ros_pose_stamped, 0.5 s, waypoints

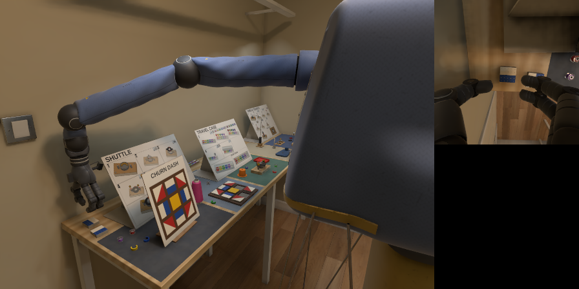R 887 226 76, -1 0 -100, -99 10 1, 50, tips 0 -37 160, 15 35 162, -15 36 162. Base. Camera 39 738 579, 46 -84 -29, -88 -48 0
pose: {position: {x: 0.8871, y: 0.2255, z: 0.0759}, orientation: {x: 0.670, y: -0.743, z: -0.001, w: 0.004}}
gripper: {position: 0.0501}
thumb: {thumb_x: 0.0000, thumb_y: -0.0370, thumb_z: 0.1602}
index: {index_x: 0.0152, index_y: 0.0355, index_z: 0.1615}
middle: {middle_x: -0.0152, middle_y: 0.0357, middle_z: 0.1615}
base: {forward: 0.0000, left: 0.0000, turn_left: 0.000}

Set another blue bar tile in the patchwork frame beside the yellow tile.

pose: {position: {x: 0.8818, y: 0.2249, z: 0.0180}, orientation: {x: 0.664, y: -0.748, z: 0.004, w: -0.002}}
gripper: {position: 0.0499}
thumb: {thumb_x: 0.0000, thumb_y: -0.0365, thumb_z: 0.1606}
index: {index_x: 0.0152, index_y: 0.0351, index_z: 0.1620}
middle: {middle_x: -0.0152, middle_y: 0.0353, middle_z: 0.1620}
